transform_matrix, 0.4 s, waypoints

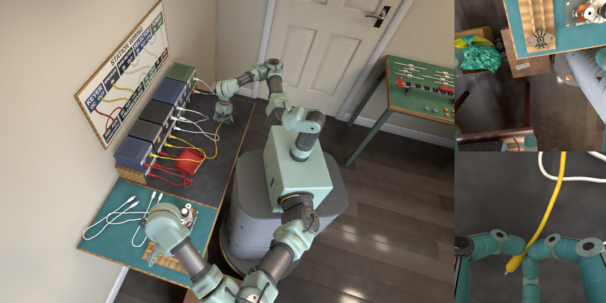R 255 -457 52, 0 0 -100, 76 -65 0, 4, tips 0 -14 132, 4 3 132, -9 6 131. L 457 280 311, 0 0 -100, 0 -100 0, 142, tips 0 82 147, 71 -41 147, -71 -41 147. Base. Camera 352 508 1190, -8 -55 -83, -100 6 5
right matrix: 0.649 0.761 0.001 0.255 0.761 -0.649 -0.003 -0.457 -0.002 0.003 -1.000 0.052; gripper: 0.004; thumb: 0.000 -0.014 0.132; index: 0.004 0.003 0.132; middle: -0.009 0.006 0.131
left matrix: 1.000 0.001 -0.002 0.457 0.001 -1.000 0.000 0.280 -0.002 0.000 -1.000 0.311; gripper: 0.142; thumb: 0.000 0.082 0.147; index: 0.071 -0.041 0.147; middle: -0.071 -0.041 0.147
base: 0.000 0.000 0.000

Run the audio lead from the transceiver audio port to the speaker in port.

right matrix: 0.348 0.936 0.042 0.312 0.937 -0.348 -0.017 -0.396 -0.001 0.046 -0.999 0.092; gripper: 0.000; thumb: 0.000 -0.010 0.131; index: 0.001 0.000 0.129; middle: -0.006 0.003 0.129
left matrix: 1.000 0.001 -0.002 0.458 0.001 -1.000 -0.001 0.281 -0.002 0.001 -1.000 0.310
